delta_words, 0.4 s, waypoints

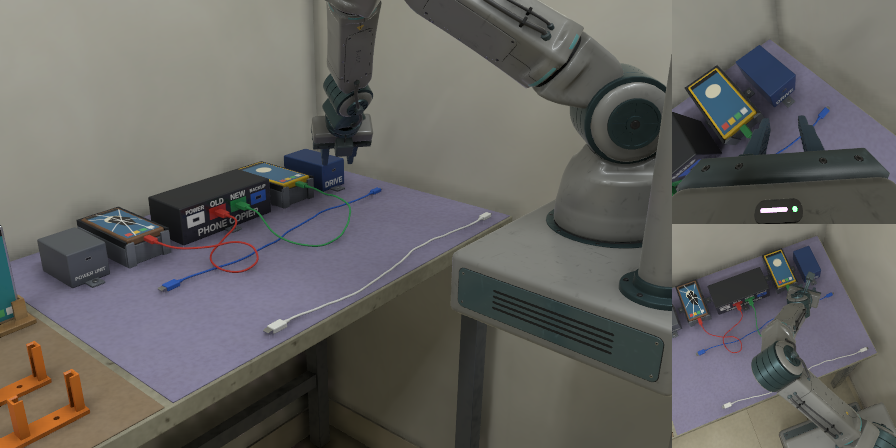R -7 440 1399, -10 75 66, 99 1 14, 40. Camera 537, -1 38 92, 100 2 0

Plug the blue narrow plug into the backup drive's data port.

R right 39 down 13 away 24 cw 25
